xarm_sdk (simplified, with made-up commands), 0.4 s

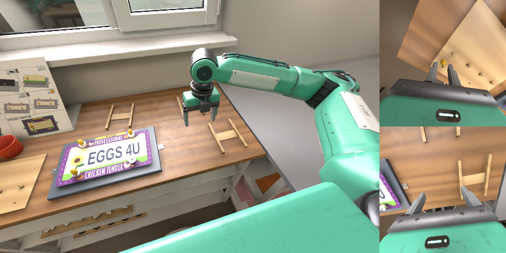R 500 -167 117, 0 -1 -100, 0 -100 1, 92. L 432 652 49, 1 -1 -100, 42 -91 1, 26. Base. Head -16 48. Camera 129 -20 523, 64 -19 -75, -28 -96 0
right.set_servo_cartesian([499.6, -166.7, 116.8, 179.7, -0.3, -0.2])
right.set_gripper_position(712)
left.set_servo_cartesian([431.9, 652.2, 49.4, 179.5, -0.1, 25.0])
left.set_gripper_position(204)
base.move(0.0, 0.0, 0.0)
head.move(-16.1, 48.1)

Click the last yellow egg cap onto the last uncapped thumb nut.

right.set_servo_cartesian([499.5, -166.7, 116.8, 179.7, -0.3, -0.2])
left.set_servo_cartesian([432.6, 650.9, 29.2, 179.8, -0.4, 25.5])
base.move(-0.1, 0.0, 0.0)
head.move(-16.1, 48.0)
